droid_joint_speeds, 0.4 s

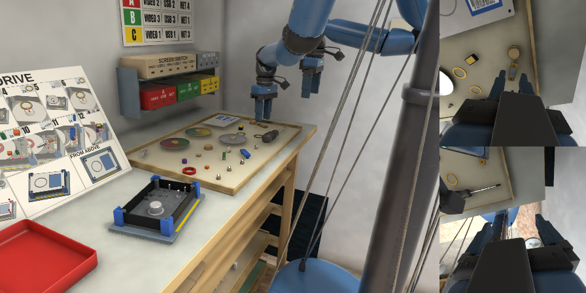R joints 4 -35 137 0 -102 -1, 220 -226 152, 0 0 -100, -6 -100 0, 94. L joints -53 25 57 0 -82 28, 379 -181 48, 0 0 -100, -42 -91 0, 32. Torso joints 845. Base. Camera -31 899 360, 45 -82 -36, -87 -49 2

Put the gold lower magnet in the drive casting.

[0.00, 0.00, 0.00, 0.00, 0.00, 0.00, 0.00, -0.01, 0.06, -0.26, 0.00, 0.20, -0.01, 0.71, 0.000, 0.000, 0.000, 0.000]
